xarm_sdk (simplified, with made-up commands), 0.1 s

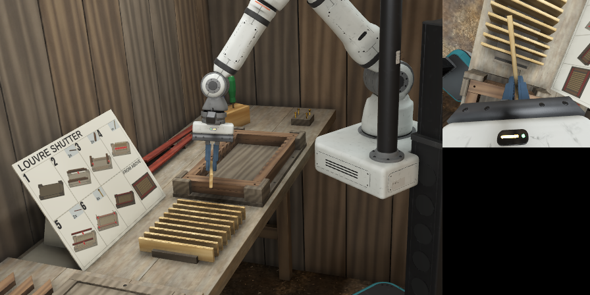R 224 513 123, -12 22 -97, 54 83 13, 7. Base. Camera -1087 1289 769, 79 -49 -36, -55 -83 -7
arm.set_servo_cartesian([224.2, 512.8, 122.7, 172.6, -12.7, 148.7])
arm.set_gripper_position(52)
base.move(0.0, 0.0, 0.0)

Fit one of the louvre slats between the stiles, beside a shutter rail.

arm.set_servo_cartesian([227.5, 508.0, 124.3, 173.8, -15.8, 139.4])
arm.set_gripper_position(0)
